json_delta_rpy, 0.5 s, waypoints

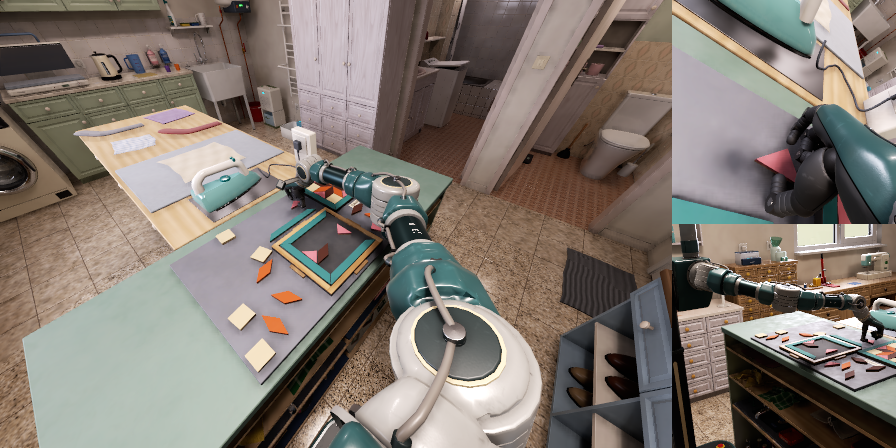R 683 -476 17, -1 0 -100, 99 -13 -1, 24, tips 16 20 107, 17 74 108, 6 44 74, -10 40 66, -22 39 60. Base. Head -48 44. Camera 109 -67 574, 48 -54 -70, -75 -66 0

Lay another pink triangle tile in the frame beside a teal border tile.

{"arm": {"position": {"x": 1.3, "y": -1.5, "z": -6.0}, "grip": 0.19, "thumb": {"thumb_x": 0.8, "thumb_y": 1.7, "thumb_z": 0.1}, "index": {"index_x": 0.7, "index_y": -5.9, "index_z": 0.1}, "middle": {"middle_x": 0.0, "middle_y": 0.0, "middle_z": -0.1}, "ring": {"ring_x": -0.1, "ring_y": 0.1, "ring_z": 0.2}, "little": {"little_x": 0.3, "little_y": -0.2, "little_z": 0.3}}, "base": {"forward": -0.3, "left": -0.3, "turn_left": 0.0}, "head": {"pan": 0.5, "tilt": 0.1}}
